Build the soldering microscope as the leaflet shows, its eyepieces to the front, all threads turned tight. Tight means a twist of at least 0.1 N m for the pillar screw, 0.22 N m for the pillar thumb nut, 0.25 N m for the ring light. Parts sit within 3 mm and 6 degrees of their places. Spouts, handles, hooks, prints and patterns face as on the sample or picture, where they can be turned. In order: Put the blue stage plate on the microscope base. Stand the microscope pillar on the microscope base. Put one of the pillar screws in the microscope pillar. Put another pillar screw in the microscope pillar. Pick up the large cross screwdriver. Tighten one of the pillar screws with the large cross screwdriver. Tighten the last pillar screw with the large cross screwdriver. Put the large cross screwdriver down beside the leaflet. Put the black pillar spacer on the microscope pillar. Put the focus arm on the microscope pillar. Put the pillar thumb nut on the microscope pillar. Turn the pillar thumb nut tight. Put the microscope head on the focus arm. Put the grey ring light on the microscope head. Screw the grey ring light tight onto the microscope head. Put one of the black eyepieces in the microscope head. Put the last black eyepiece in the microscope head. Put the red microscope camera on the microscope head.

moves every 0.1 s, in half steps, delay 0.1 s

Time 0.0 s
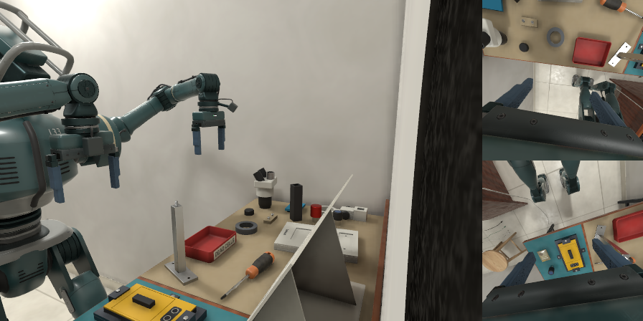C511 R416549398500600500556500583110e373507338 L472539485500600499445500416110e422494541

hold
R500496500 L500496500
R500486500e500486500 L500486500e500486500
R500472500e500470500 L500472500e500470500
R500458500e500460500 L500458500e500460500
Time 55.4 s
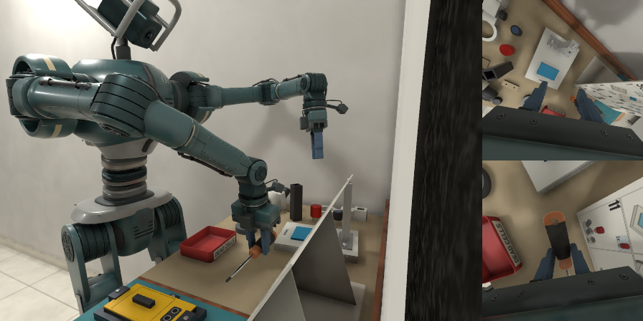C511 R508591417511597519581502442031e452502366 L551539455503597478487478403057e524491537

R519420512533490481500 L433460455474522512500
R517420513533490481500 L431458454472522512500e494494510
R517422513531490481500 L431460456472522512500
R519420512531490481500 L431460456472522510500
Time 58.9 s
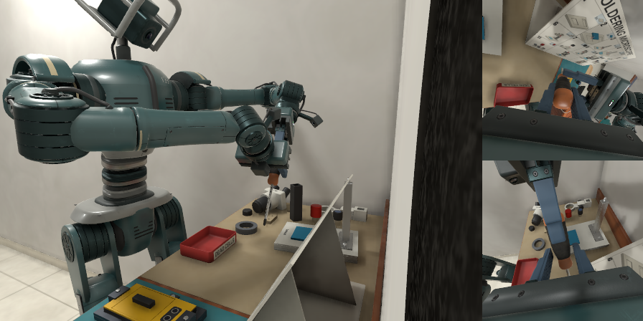C511 R519546424534559573591498459044e434509348 L519537427476579444478439424028e526494533

hold
hold
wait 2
R492486481
R482470463
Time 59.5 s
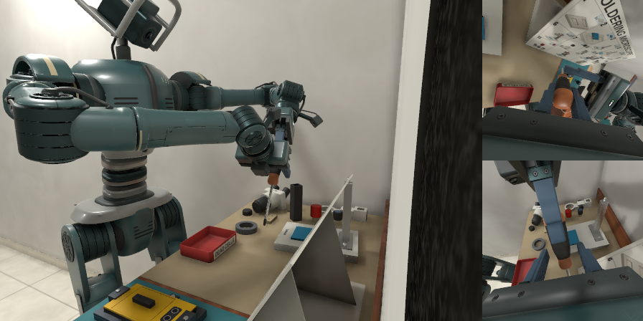C511 R519546424534559573591498459055e434509348 L519537427476579444478439424028e526494533

R476458448
R476458448e465474473 L501502506502500500500
R485474467 L506512536512498497500e490494521
R494490489 L512524567523494493500e482490532
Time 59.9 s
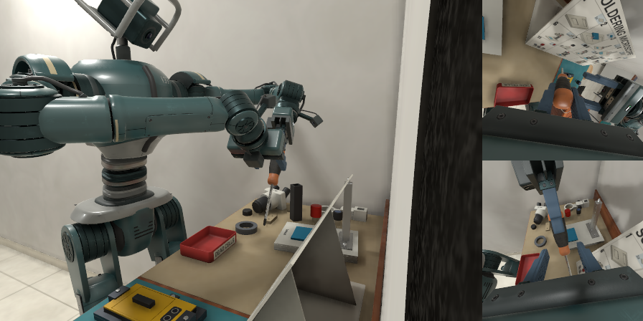C511 R514538414534559573591498458055e427505343 L519537427476579444478440423028e526494533

L538532574529492492500e487494523
L566534561533490491500e498498502
L590534540535490490500e513490475
L605530520535490490500e524488452
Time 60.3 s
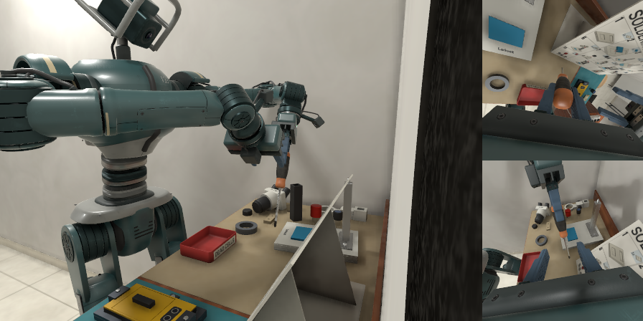C511 R513537413534559573591498459055e426504342 L527543441484590459480457412028e524493538

L611524503532492489500
L612520490532492487500
L610518480530490487500
L607516475528490488500
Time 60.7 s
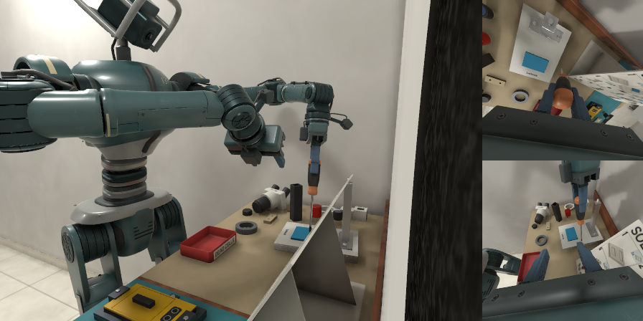C511 R513537413534559573591498459055e426504342 L550549443492598482484481403028e530491524

L585522477522492489500
L556526484517496492500
L528518490
L509506494502500498500
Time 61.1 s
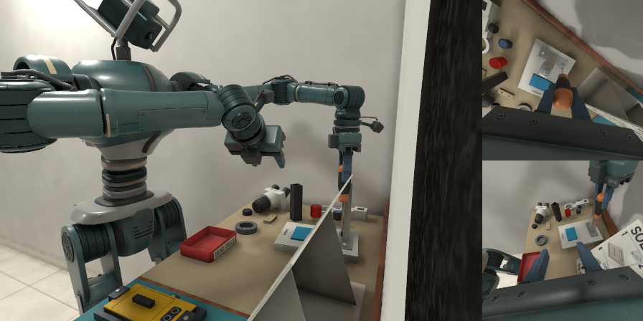C511 R514537412534559573591498459055e426504342 L568553439499600499489499401028e534491506

hold
hold
hold
hold
L502510498
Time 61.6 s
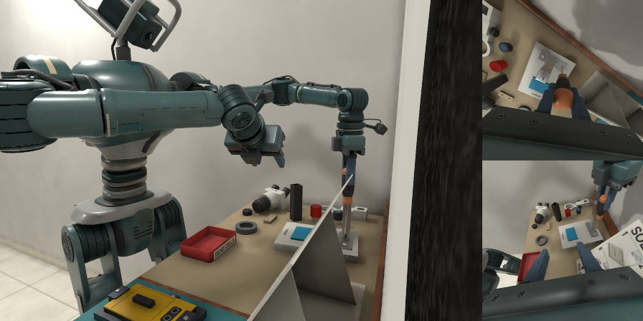C511 R513537413534559573591498459055e426504342 L569554438500600500489500401028e534491505

L501520496e502500489
L501522496
L500518498500506500500
L500512500500542500500
